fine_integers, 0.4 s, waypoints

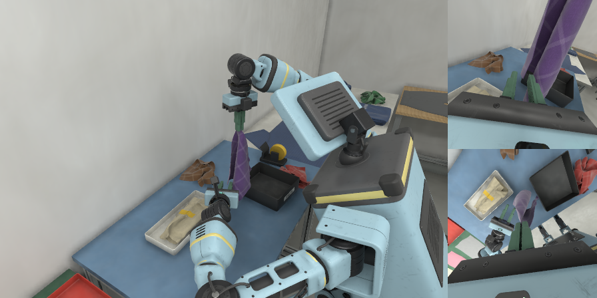R 498 32 370, 0 2 -100, -42 -91 -1, 2. L 514 93 152, 40 -90 -17, -91 -41 0, 22. Base. Camera 37 838 821, 47 -72 -50, -84 -54 -1
49762,3172,37041,-30513,6758,90,191,51382,9292,15243,16646,-10803,13940,2241,0,0,0

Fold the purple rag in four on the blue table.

49776,3168,37038,-30511,6768,92,296,52383,7876,14585,16649,-10798,13931,2476,14,22,1
